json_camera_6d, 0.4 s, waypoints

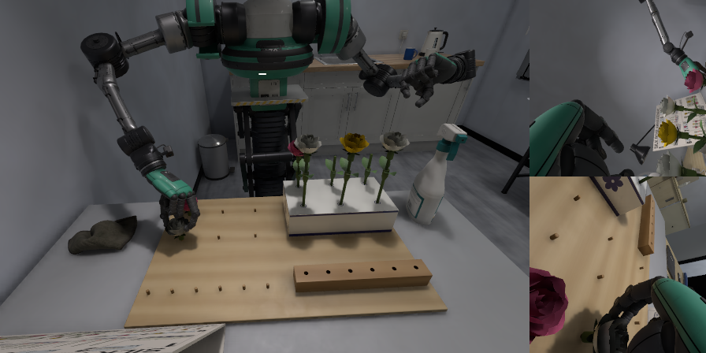R -215 116 609, -7 99 15, 97 10 -21, 43, tips 15 17 124, 24 75 126, 6 76 125, -9 40 60, -21 40 54. L 342 -181 565, -44 81 -39, 84 52 14, 10, tips 15 -29 124, 15 -65 125, 6 -43 74, -10 -40 66, -22 -39 59. Base. Camera 1272, -3 -84 -54
{"right": {"position": [-0.215, 0.116, 0.609], "rotation": [0.220, -0.131, 0.967, 0.973, 0.100, -0.208], "gripper": 0.043, "thumb": [0.015, 0.017, 0.124], "index": [0.024, 0.075, 0.126], "middle": [0.006, 0.076, 0.125], "ring": [-0.009, 0.040, 0.060], "little": [-0.021, 0.040, 0.054]}, "left": {"position": [0.342, -0.181, 0.565], "rotation": [-0.316, 0.272, 0.909, 0.843, 0.520, 0.137], "gripper": 0.010, "thumb": [0.015, -0.029, 0.124], "index": [0.015, -0.065, 0.125], "middle": [0.006, -0.043, 0.074], "ring": [-0.010, -0.040, 0.066], "little": [-0.022, -0.039, 0.059]}, "base": [0.000, 0.000, 0.000]}

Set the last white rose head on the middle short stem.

{"right": {"position": [-0.206, 0.056, 0.576], "rotation": [0.218, -0.131, 0.967, 0.973, 0.101, -0.206], "gripper": 0.027, "thumb": [0.017, 0.049, 0.116], "index": [0.022, 0.058, 0.122], "middle": [0.006, 0.060, 0.120], "ring": [-0.010, 0.041, 0.058], "little": [-0.021, 0.041, 0.051]}, "left": {"position": [0.342, -0.181, 0.566], "rotation": [-0.311, 0.280, 0.908, 0.849, 0.511, 0.133], "gripper": 0.010, "thumb": [0.015, -0.029, 0.124], "index": [0.015, -0.065, 0.125], "middle": [0.006, -0.043, 0.074], "ring": [-0.010, -0.040, 0.066], "little": [-0.021, -0.040, 0.058]}, "base": [0.000, 0.000, 0.000]}
